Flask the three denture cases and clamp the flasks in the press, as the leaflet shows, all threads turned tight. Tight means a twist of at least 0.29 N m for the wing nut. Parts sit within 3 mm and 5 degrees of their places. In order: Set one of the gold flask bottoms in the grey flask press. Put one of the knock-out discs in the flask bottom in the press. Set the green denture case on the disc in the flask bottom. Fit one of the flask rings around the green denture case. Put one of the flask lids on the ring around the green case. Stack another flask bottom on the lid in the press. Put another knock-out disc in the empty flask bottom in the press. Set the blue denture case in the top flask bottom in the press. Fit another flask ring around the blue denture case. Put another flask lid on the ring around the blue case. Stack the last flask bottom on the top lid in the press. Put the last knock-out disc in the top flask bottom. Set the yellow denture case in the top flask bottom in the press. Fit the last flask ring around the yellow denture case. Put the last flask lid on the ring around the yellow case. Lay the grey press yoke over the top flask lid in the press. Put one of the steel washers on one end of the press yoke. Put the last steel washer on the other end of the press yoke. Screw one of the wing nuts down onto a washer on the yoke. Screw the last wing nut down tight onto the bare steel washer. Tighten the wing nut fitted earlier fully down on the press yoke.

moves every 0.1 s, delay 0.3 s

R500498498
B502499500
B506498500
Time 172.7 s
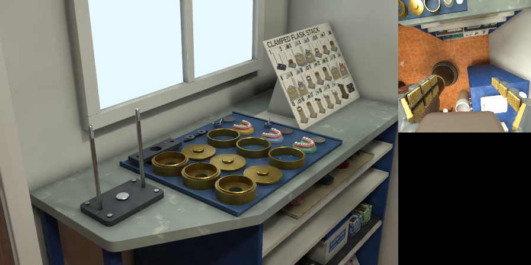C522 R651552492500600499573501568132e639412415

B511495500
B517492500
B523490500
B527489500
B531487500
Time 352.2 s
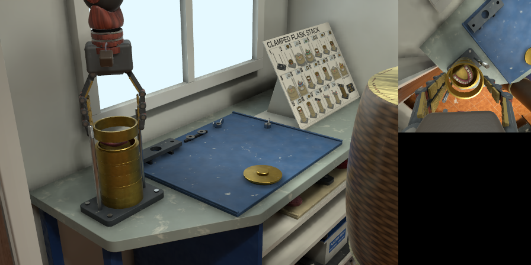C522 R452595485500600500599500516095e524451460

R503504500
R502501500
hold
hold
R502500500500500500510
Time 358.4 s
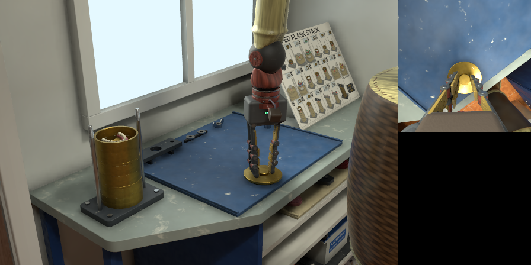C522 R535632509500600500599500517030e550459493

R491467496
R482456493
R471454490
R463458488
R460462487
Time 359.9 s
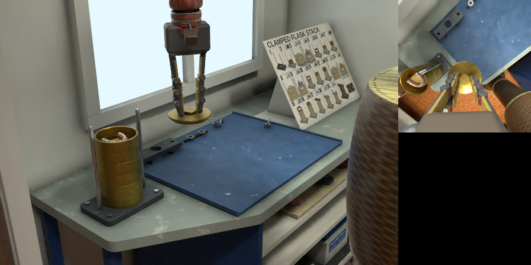C522 R487582495501600501599499517030e546431463

R452481484
R452494484
R455506486
R469522490
R485533495
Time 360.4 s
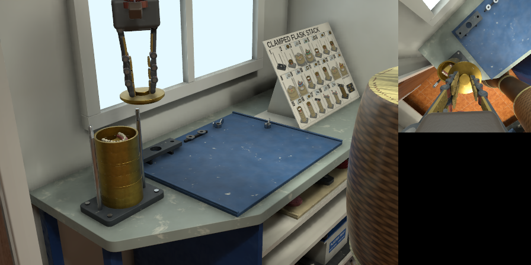C522 R461572488501600501599499517030e537434458

R498531499
R502519501
R503507501
hold
hold
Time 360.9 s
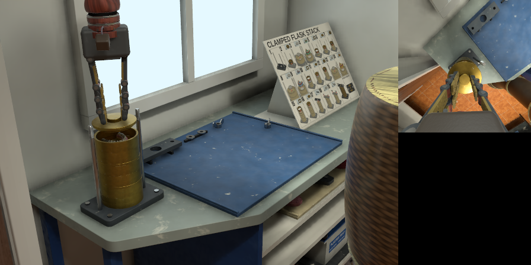C522 R451587485501600500599499517030e527446459

R502500500
R502504500
R502505500
R502504500
R502502500
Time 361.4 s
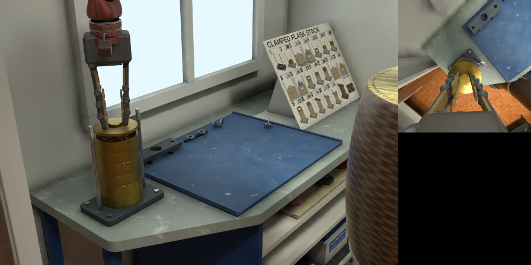C522 R451589485500600501599500517030e526447459

R502501500
R502499500
hold
hold
R502500500499500500510
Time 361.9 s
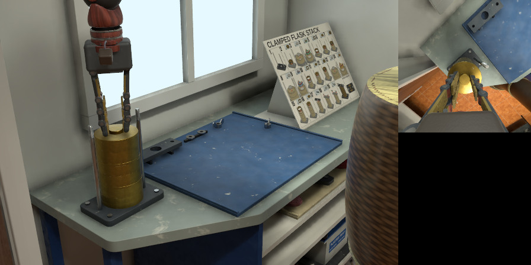C522 R451592485500600500599500517030e525449460

hold
hold
hold
hold
hold
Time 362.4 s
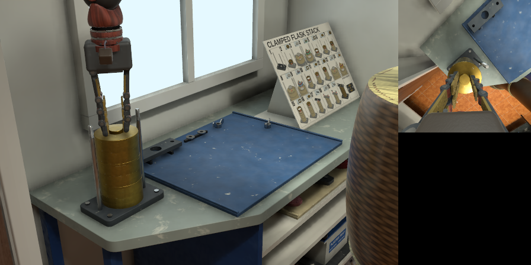C522 R451592485500600500599500517030e524449460

hold
hold
R502495500
R502487500
R503475503500501501523
R505464508500503501500
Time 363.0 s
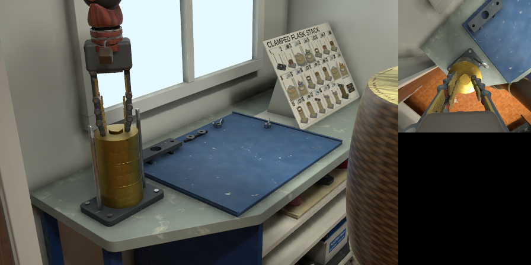C522 R451592485500600500599500517039e525449460

R508465519500506500500
R509477535500510500500
R510493546500514500500
R511506549500516499500
R511517545500517499500
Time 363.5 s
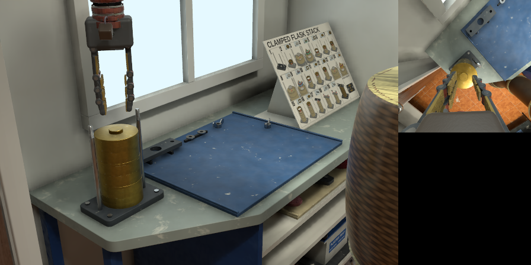C522 R453578491499600500599501510047e531441462

R510526539500518500500
R509532533501518500500
R509534531501518500500
R509536531501518501500
R509537531501517501500
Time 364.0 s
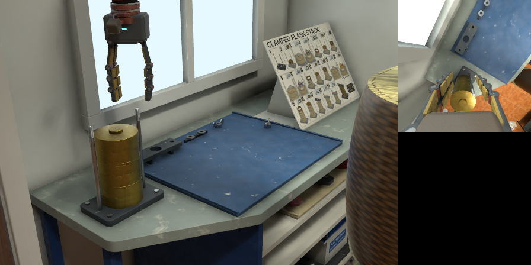C522 R459586515500600499598499479063e530451476

R509537532501517501500
R508537533501517501500
R507537531501516501500
R507537528501514500500
R506531521501510500500
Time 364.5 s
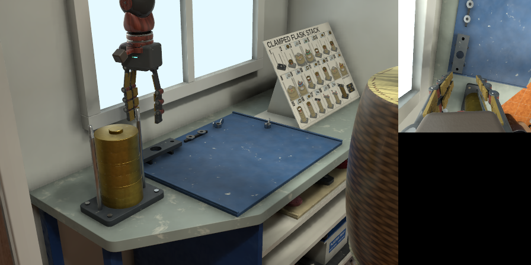C522 R463607532500600499585500448063e527467489

R504522511501505501500
R502512504
hold
hold
hold
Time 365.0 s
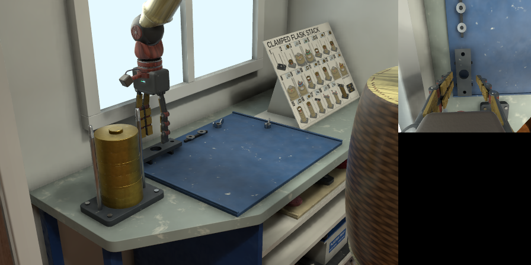C522 R466624543500600500574499433063e526481495

hold
R501508501
R501515501
R502517500499500500500
R500512501
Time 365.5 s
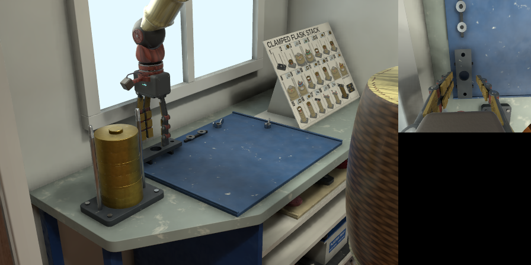C522 R466625544500600500574500433063e526482496

R502506500
hold
R502497499
R502498499500500500460
R501499500500500500460
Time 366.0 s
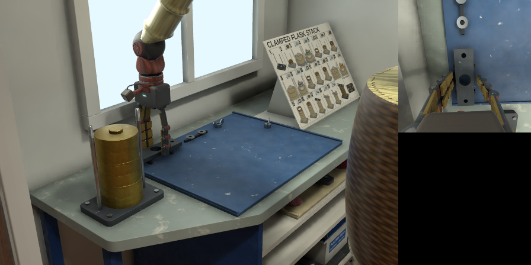C522 R466632544500600499574499433063e525487497

R501499500500500500460
hold
R502498500500500501460
R502497500500500501460
R502497500500500500460
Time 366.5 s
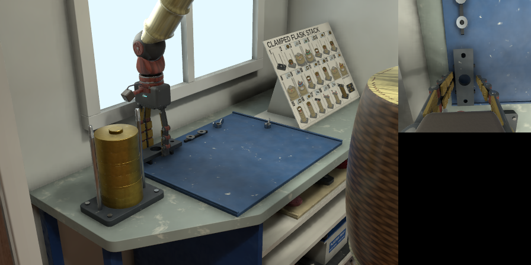C522 R466632544500600499574499433058e525488497

R501497500500500500490
R501496500501500500490
R501490499501500500490
R501481498500500500500
R499467494
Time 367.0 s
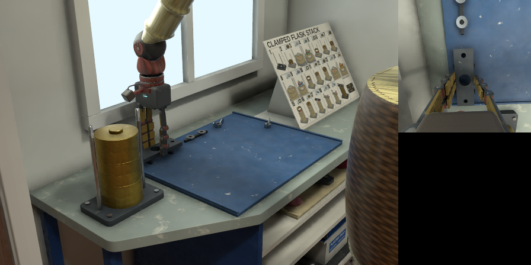C522 R466632544500600500574500433048e525487497

R499455488
R498450482
R497450478
R496451476
R495452475
